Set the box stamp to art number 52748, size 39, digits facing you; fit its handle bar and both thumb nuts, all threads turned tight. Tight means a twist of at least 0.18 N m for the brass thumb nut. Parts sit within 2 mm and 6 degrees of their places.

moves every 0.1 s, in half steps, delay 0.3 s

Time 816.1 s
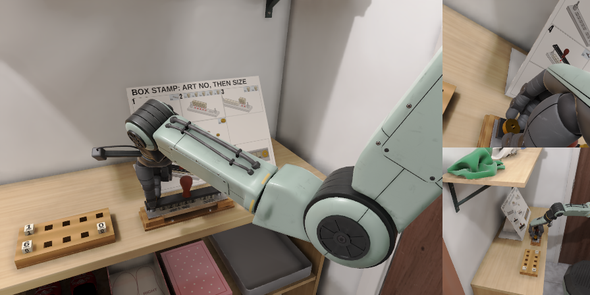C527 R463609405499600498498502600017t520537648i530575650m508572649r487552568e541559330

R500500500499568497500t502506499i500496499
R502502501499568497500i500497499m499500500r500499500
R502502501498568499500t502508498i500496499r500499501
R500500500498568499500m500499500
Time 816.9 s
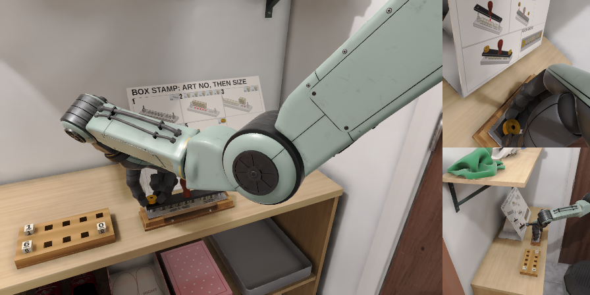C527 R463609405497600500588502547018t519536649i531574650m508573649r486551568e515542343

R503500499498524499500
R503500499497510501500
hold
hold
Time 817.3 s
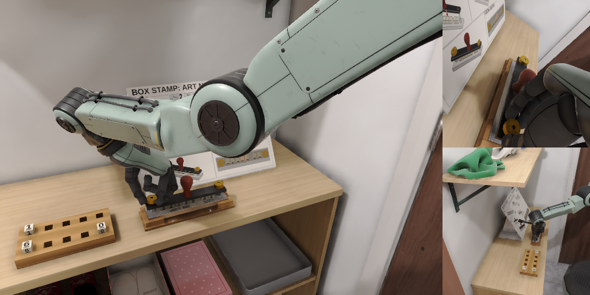C527 R463609404498600500598502522018t520536649i531574650m508573649r486551568e507533350

R502500501500494500500t502506499i499497499
R502500501500490500500t501502500i500499500m500499500
R502500501500488500500t500499500i500501500m500501500
R502500501500482500500
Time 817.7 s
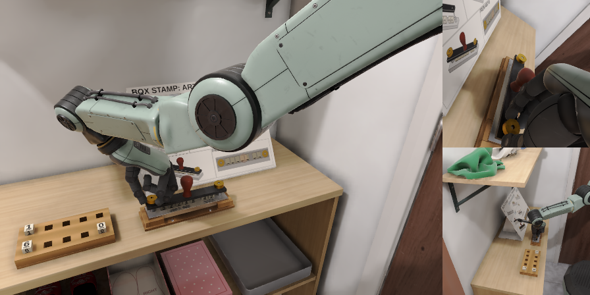C527 R463609405498600500597502523018t520536649i531574650m508573649r486551568e507533350

R500500500500468500500i500501500m500502500
R500500500500454500500t500499500i500501500m500502500
R502500501500442500500t500498500i500503500m500503500
R502500501500436500500t500497500i500503500m500503500
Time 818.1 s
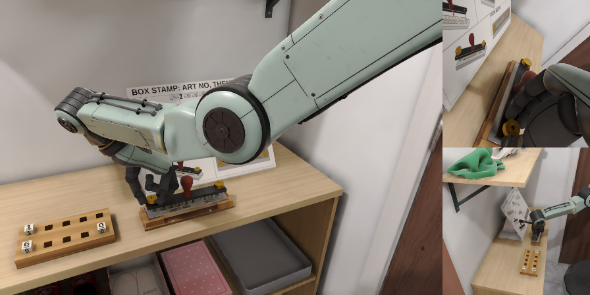C527 R463609405498600499592502538021t520534649i531575650m508574649r486551568e511538346

R500500500502432501500i500503500m500503500r500499501
R500500500502430501500t500499500m500503500r500498505
R500500500502432501500i500501500m500503501r501498507
R500500500502432501500r501498507
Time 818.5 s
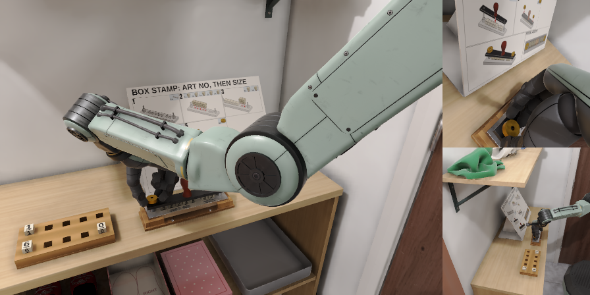C527 R463609405499600498559503581028t519532649i531579650m508577649r486551569e522549338

R500502500502432501500r501499506
R500502500502432501500i500501500r500500504
R500500500499432502500r500500503
R500500500499432502500
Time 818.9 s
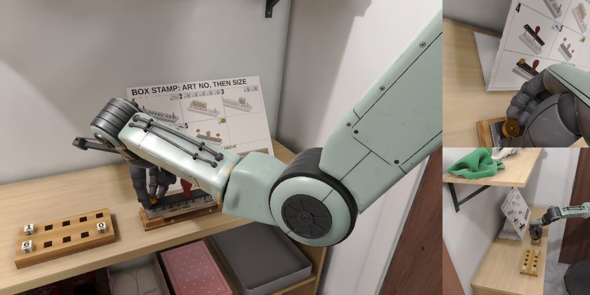C527 R463609405501600498511502599029t519531649i531579650m508580650r487548577e536556332

R499500502501434503500
R499500502501438503500
R500500500499440502500
R500500500499440502500
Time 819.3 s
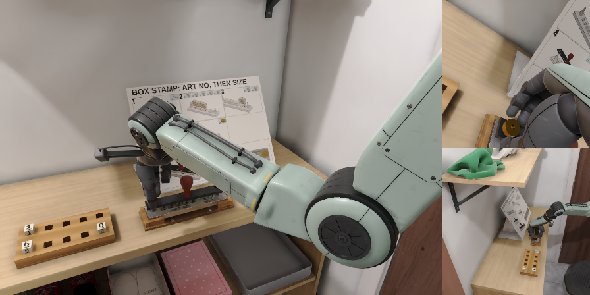C527 R463608405502600498466502594030t519531649i531580650m508580650r487548579e546560329

R499502502499440502500
R497502501499440502500
R498502499499440502500
R500500500497440501500
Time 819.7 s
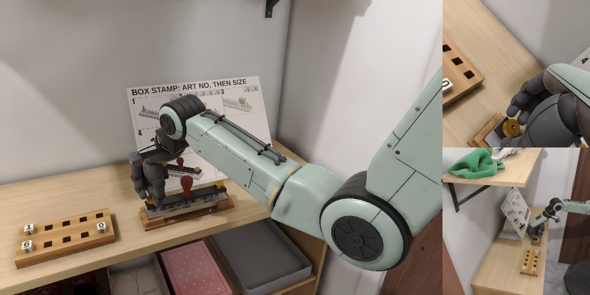C527 R463608405502600499427502569030t519531649i531580650m508580650r487548579e550561330

R499500502497438501500
R497500501497434501500
R498500499497432501500
R500500500498432499500
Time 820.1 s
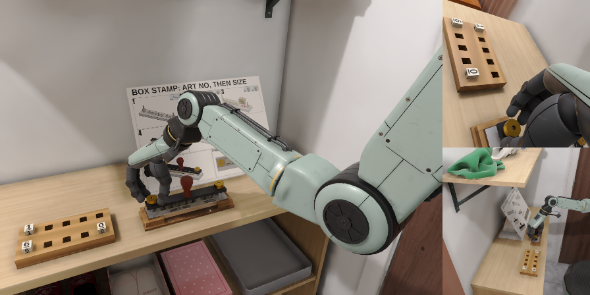C527 R463609405502600500402502522030t519531649i531580650m508580650r487548579e548559337

R500500500498432499500
R500498500497432501500
R498498499497432501500
R498498499498432499500
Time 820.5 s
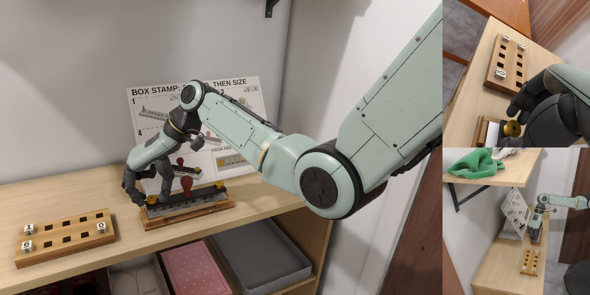C527 R462609405502600501403502476030t519531649i531580650m508580650r487548579e542553348

R500498500499432497500
R500498500498432499500
R498498499498432499500
R501498498498444499500
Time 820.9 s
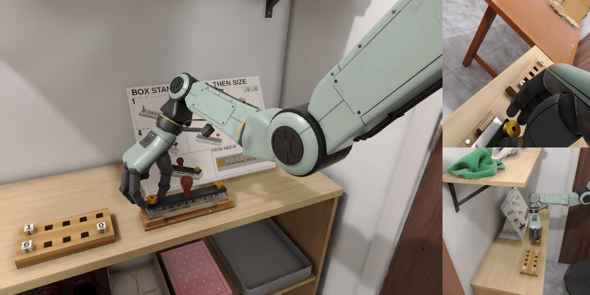C527 R462609405501600502433502426030t519531649i531580650m508580650r487548579e532543361

R501498498500460500500
R501498498501478498500
hold
hold
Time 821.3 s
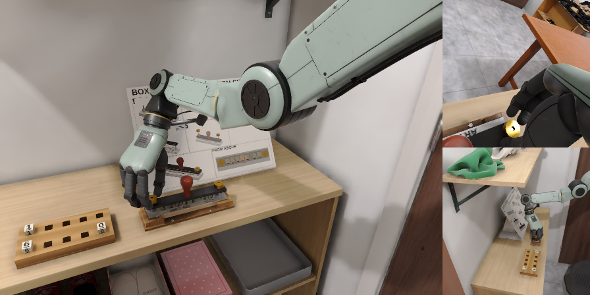C527 R462609405500600502463502407030t519531649i531580650m508580650r487548579e522531370

hold
R499502502500504500500t500504500i499497500m500496500
R499502502500508500500t500506500i499496500m500495500
Rt500506500i500496500m500495500
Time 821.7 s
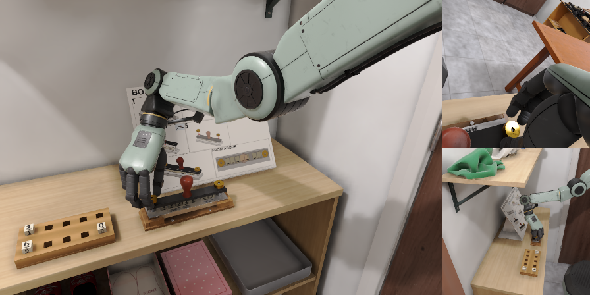C527 R462608405501600502465502406030t519532649i531580650m508580650r487548579e521530370

R501500498500502500500t500501500i500501500m500499500
R500500500500502500500t501506498i500499500m500499499r500500499
Rt501511497i499497499m500497498r500500497
R500500500500502500500t501514496i499494499m500495498r500500496
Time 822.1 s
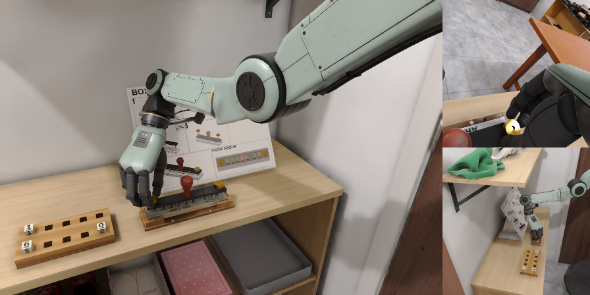C527 R462609405501600502462502407023t519535649i531577650m508575650r487548579e522531370

R501500498500504500500t501515495i499494498m500494498
R499500497500510500500r500500497
R499498497499518502500t502515496i499494498m499494498r500500497
R499498497499532502500r500500497
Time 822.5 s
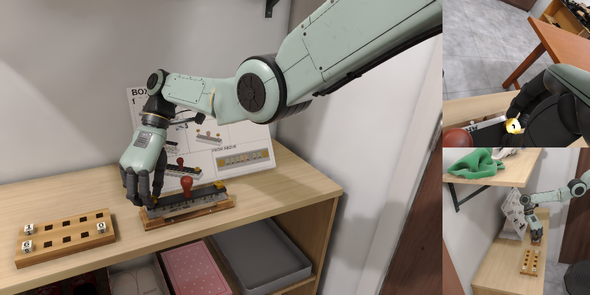C527 R462609405501600502460502408018t519538648i530575649m508573649r487548576e523531370

R500500500500548500500r500501497
R500500500500560500500r500501497
R500500500500566500500t502513496m500495498r500501497
R498500499502568501500t502512497i500495499r500501497
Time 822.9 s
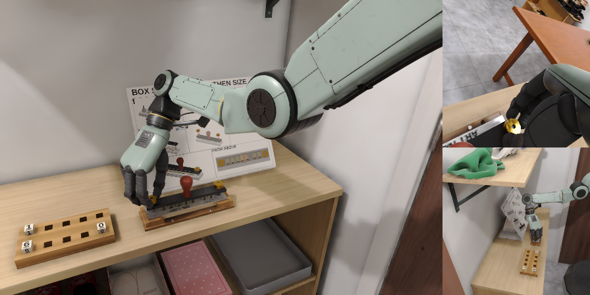C527 R462609405502600501440502420017t519538648i530575649m507573649r487549572e529539365

R498500499502568501500m500496499
R500500500501568503500t502511497i500496499r500501498
R500500500502570501500r500502499
R498500499500570500500t502510497i499497499
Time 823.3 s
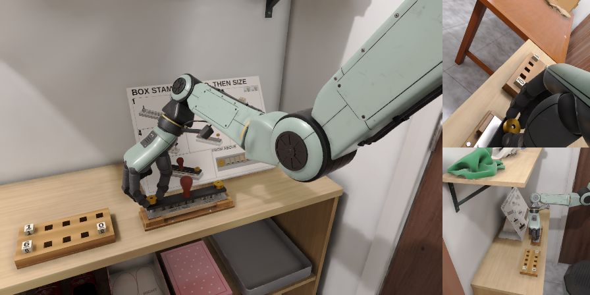C527 R463609405502600501408502460017t519538648i531575649m508573649r487550569e539550353

R498500499500568500500t502509498m500497499
R500500500502566501500t502509498
R499500502502566501500m500498499
R499500502502564501500
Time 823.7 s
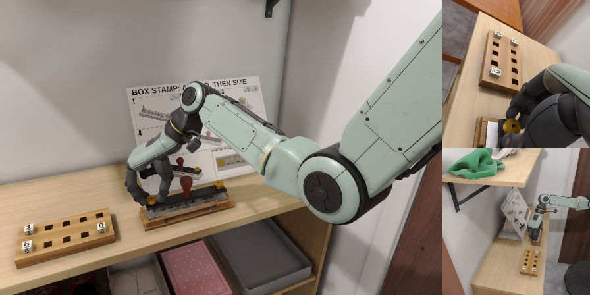C527 R463609405502600499402503518017t519538648i531575649m508573649r487552567e546557341

R498500499503560499500t502508498
R498500499503560499500
R499500502500560500500
R499500502500560500500
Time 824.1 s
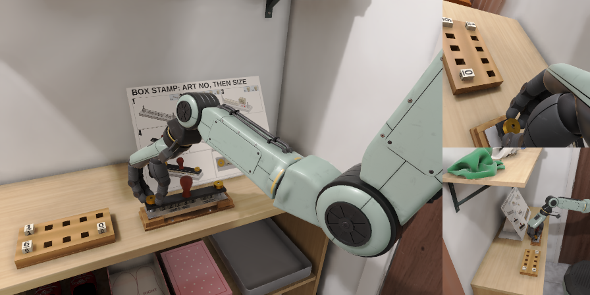C527 R463609405502600498421502561018t519538648i531575649m508573649r487552567e550560332

R499500502501560498500
R500500500501560498500
R500500500501562498500
R499500502501564498500
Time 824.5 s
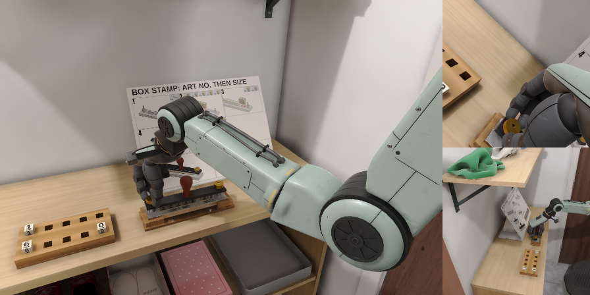C527 R463609405500600497456503590018t519538648i531575649m508573649r487552567e548561329

R499500502501566498500t502510498i499496499m500496499
R501500503501568498500
R501500503501568498500
R501500503499568497500t502510497m500498499
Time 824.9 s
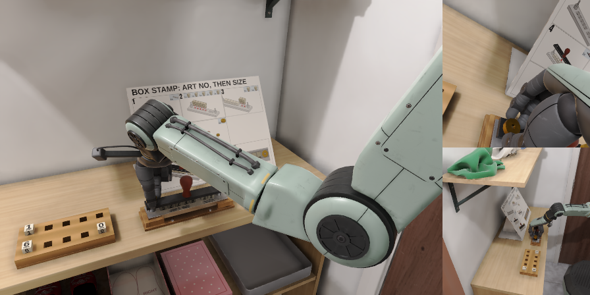C527 R463609405499600498504502600017t519537649i530575649m508573649r487552567e541558330

R501500503499568497500t501509498i500498500
R502500501499568497500t501508498m500499500
R502500501498568499500t502508498i500499500
R501502503498570499500
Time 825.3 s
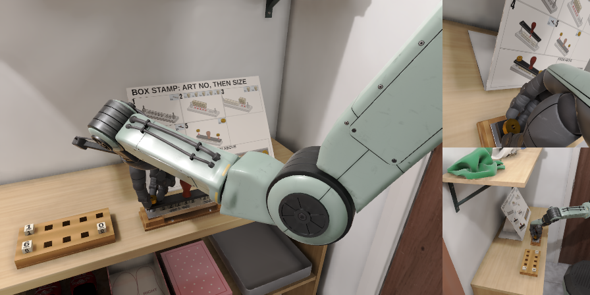C527 R463609405498600498547502588018t519537649i530575649m508572649r487552567e528553335

R502502501499570497500t502506498m500499499r500499501
R502500501498568499500t502506499
R502500501498556499500r500499502
R502500501497542498500t503508498m500498499
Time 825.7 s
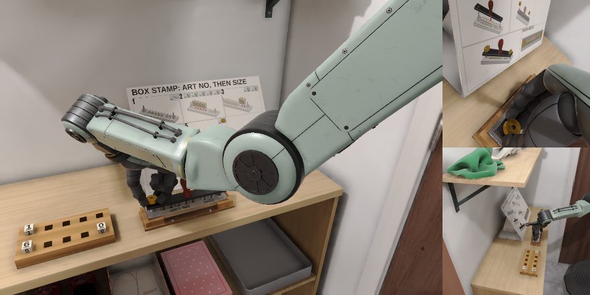C527 R463609405497600500585502552018t519537649i531575650m508573649r487552568e515542343

R502500501497524498500t503509497i499498499r499500500
R502500501498510499500t503509498
Rm500497499r500501498
Rt503512497i500496499m500496499
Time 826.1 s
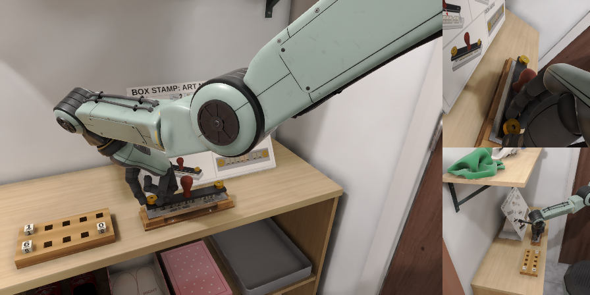C527 R463609405498600500597502522018t519537648i531575650m508573649r487551569e506532350

Rt502510497
R503500502500496500500t501504499i500499500m500499500r500500501
R503498502500492500500t500499500i499501500m500501500r499499501
R502498501498486499500
R502498501498480499500t500499500i500502500m500502500
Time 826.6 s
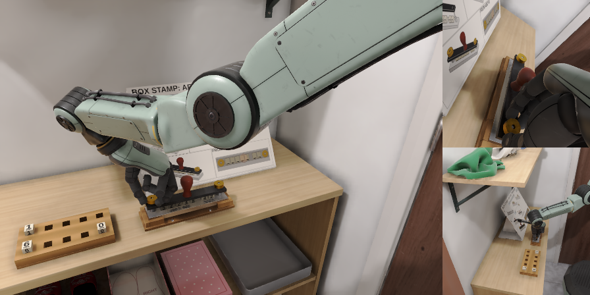C527 R463609405498600500598502521017t519537648i531575649m508573649r486552567e506532350

R502498501500470500500m500502500
R503498499500456500500t500498500i500503500m500503500
R503498499500444500500i500502500
R502500501502436501500t500499499i500501500m500502500
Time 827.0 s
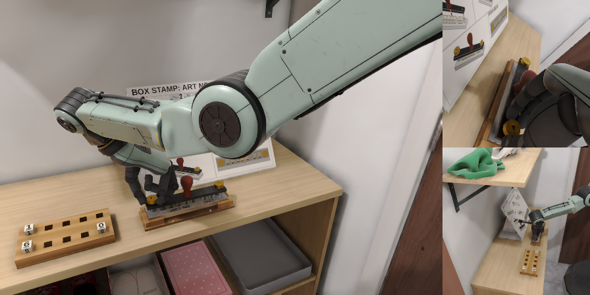C527 R463609405498600499594502534022t519534649i530576649m508574649r486551569e510537347

R500502500502432501500
R500502500500430500500m500501500r500500501
R500500500500430500500m500501500
R500500500502432501500t500500501m500501500r501499502
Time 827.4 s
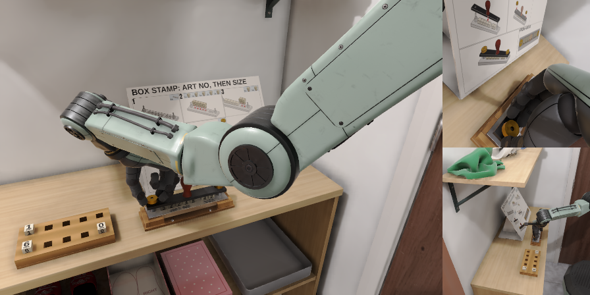C527 R463608405499600498566502575026t519533648i530578649m508577649r485551569e522548338

R500500500501432503500i500501500m500502500r501498505
R500500500501432503500r501499506
R499502502501432503500r500499507
R499502502502432501500t500499500m500501501r500499505
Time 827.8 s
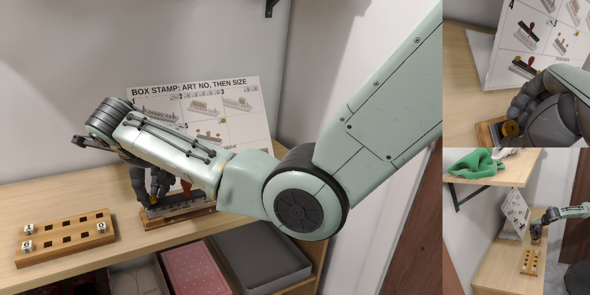C527 R463608405500600497519502598027t519533649i530579649m508578649r486550571e535556332

R500500500501434503500r500499504
R500500500499436502500i500501501
R499500502499438502500
R497500501499440502500
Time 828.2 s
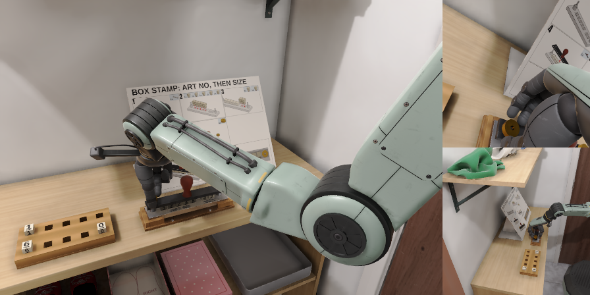C527 R463608405501600498467502595029t519532649i530579649m508580650r486548578e546560329

R498502499499440502500
R498502499499440502500
R499500502499440502500
R499500502499440502500
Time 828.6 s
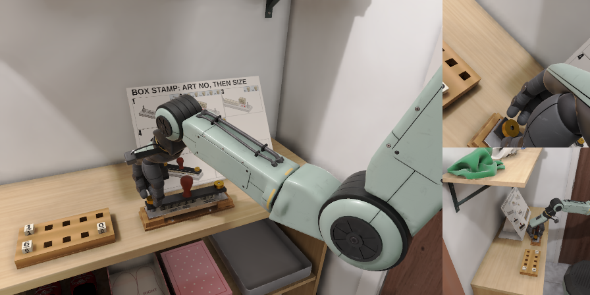C527 R463608405502600499428502569030t519532649i530580650m508580650r487548579e550561330

R499500502497438501500
R500500500497436501500
R498500499497432501500
R498500499498430499500
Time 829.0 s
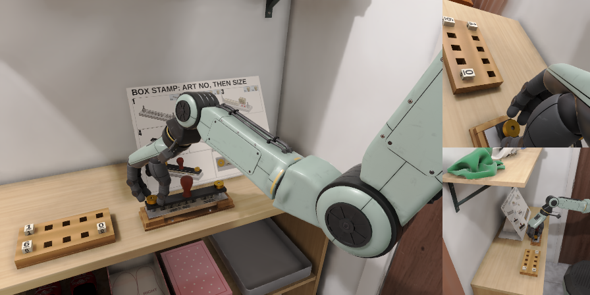C527 R463609405502600500406502535030t519532649i530580650m508580650r487548579e548559337

R499500502498432499500
R500500500498432499500
R500498500498432499500
R498498499498432499500
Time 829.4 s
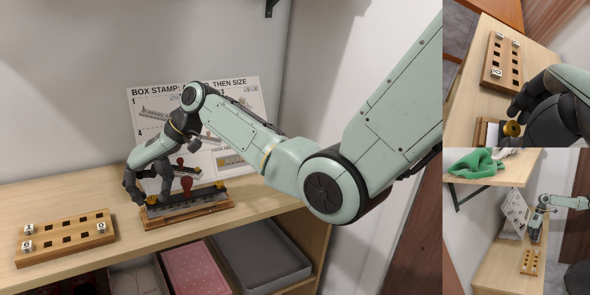C527 R462609405502600502401502484030t519532649i530580650m508580650r487548579e542553348

R498498499498430499500
R500498500498430499500
R500498500498434499500
R501498498498444499500
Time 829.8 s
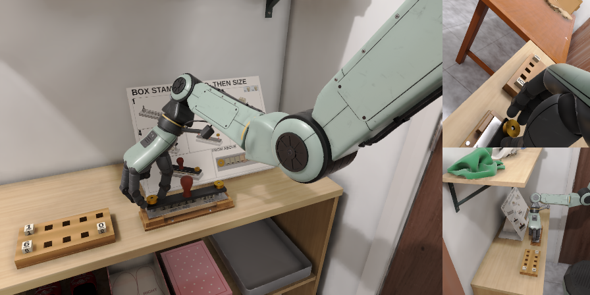C527 R462609405501600502428503431030t519532649i530580650m508580650r487548579e533544361

R501498498498456499500
R500498500499476497500
hold
R501500498500500500500
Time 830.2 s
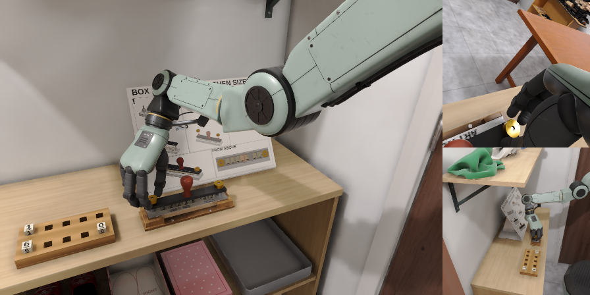C527 R462609405500600502463502407030t519532649i530580650m508580650r487548579e522531370

hold
hold
R499500502500504500500t500502500i500497500m500498500
R499500502500508500500t500506500i500494500m500495500
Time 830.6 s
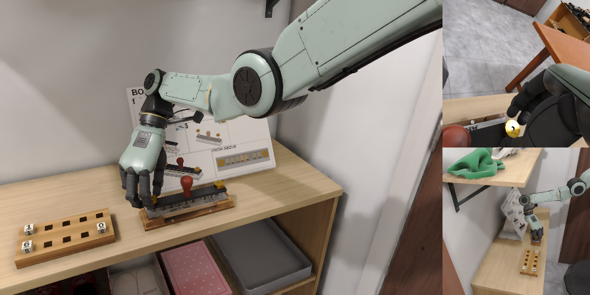C527 R462609405500600502466502406030t519532649i530580650m508580650r487548579e521529371

Rm500495500
R503500499500502500500t501503499i500497499m500498499
Rt501508497i500496498m500497498r500501498
R500500500500502500500t501507498r500500496
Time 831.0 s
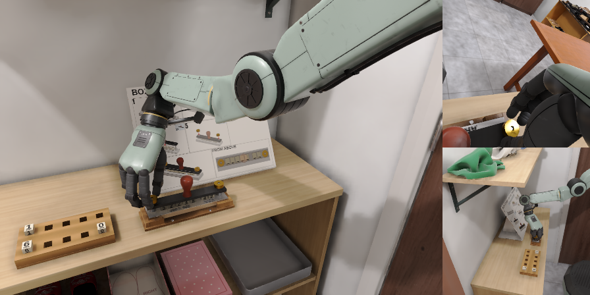C527 R462609405501600502463502407023t519534649i530577651m508577650r487548579e522530370

Rt501510498i500495499m500497499
R498498499500504500500t502515496i499492498m500495498r500500497
R498500499500510500500t502517495i498491497m500494498r500500497
R500500500500518500500i498490497m500494498r500500497
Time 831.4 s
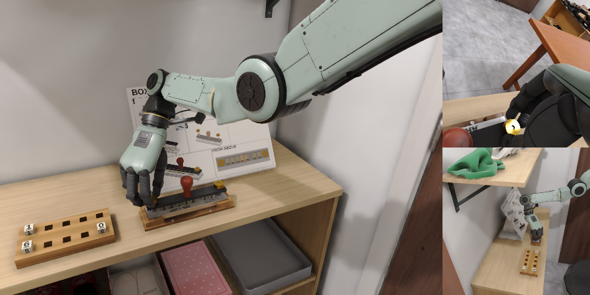C527 R462609405501600502462502408019t519537648i531575649m508574649r487549577e522531370

R500498500500532500500t502515496i498491498m500495499r500501497
R500500500500548500500t502513497i499492498m500496499r500501497
R500500500500560500500t502510497i499494498m500498499r500501497
R500500500502566501500t502507499i499496499m500499500r500501497
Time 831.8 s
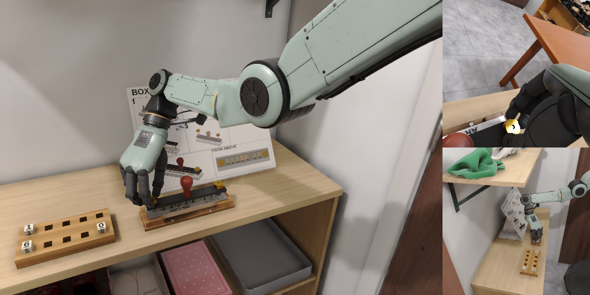C527 R462609405501600501449502414017t518538648i531574650m508573648r487549573e526535367

R500500500502568501500r500501497
R500500500500568500500r500501498
R500502500500568500500t502506498r500502499
R500502500502568501500t502504499i499497499m500499500r500501500
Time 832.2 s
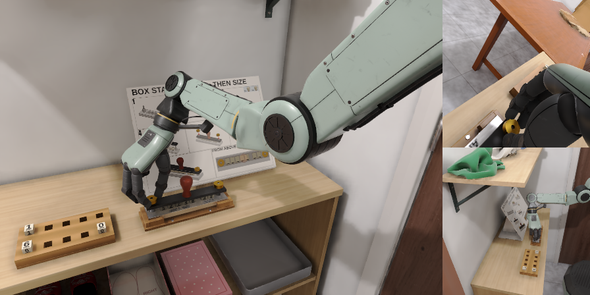C527 R462609405502600501414502449018t518537649i531574650m508573649r486550569e536548356

R500500500502568501500t502503499m500500499r500500502
R501500498502568501500i500498499m500501500r500499503
R502502501502566501500r500499503
R502500501500564500500t502506499i499496499m500499500
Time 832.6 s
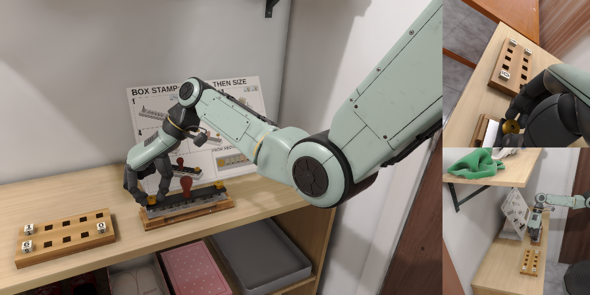C527 R462609405502600500400502492018t519537649i531574650m508573649r486552568e545556344

R500500500500564500500t502508498i499495499m500497499r500500499
R500502500502562501500r500501498
R500500500503560499500r500501497
R500500500501558498500t502507498
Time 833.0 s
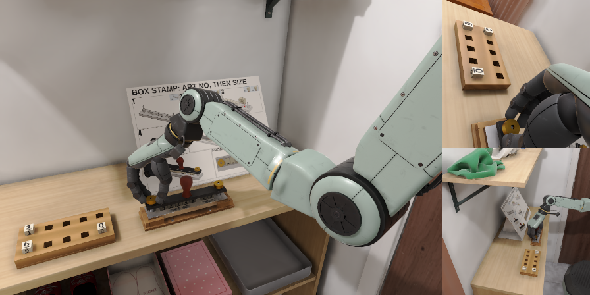C527 R463609405502600498409502541019t519537648i531575650m508574649r487550571e549560334

R500502500500558500500t502506499m500499500
R502500501500560500500i499496499
R502500501501560498500
R500502500499562497500t501506499i499497499
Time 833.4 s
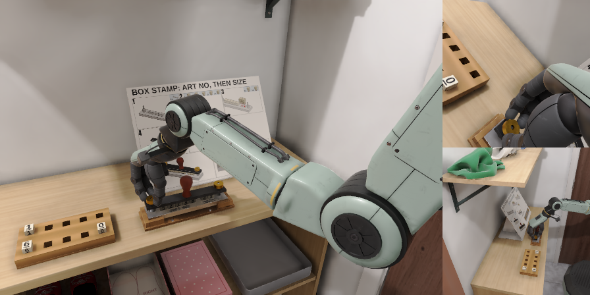C527 R463609405501600498441502581018t519537648i531574650m508573649r487551568e549561329

R500502500498564499500t501505499m500500499r500500501
R500502500500566500500t501504499i499498499r500499502
R502502501501568498500t501504499m500501500r500499503
R502502501499568497500
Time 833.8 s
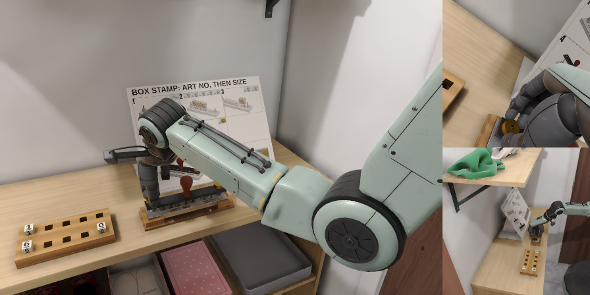C527 R463609405500600498479502598018t519536649i531574650m508573649r487551568e543559330

R500502500498568499500t501507498i500497499m500499500
R500502500498568499500t502509498i500496499r500500499
R502500501498568499500t502509498m500498499r500501498
R502500501497568498500t502510498i499496499r500501497
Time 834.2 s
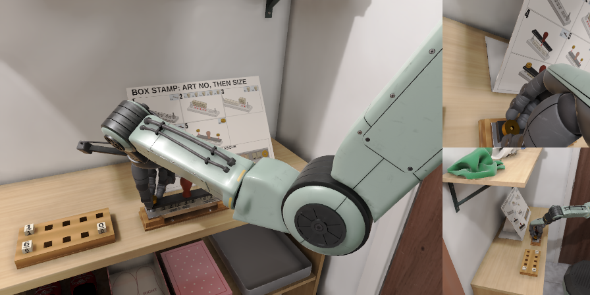C527 R463609405498600499530502595020t519535649i530574650m508574649r487550571e532554333

R500502500497570498500
R500502500498570499500
R502500501498566499500t503509498
R502500501497556498500t503508498
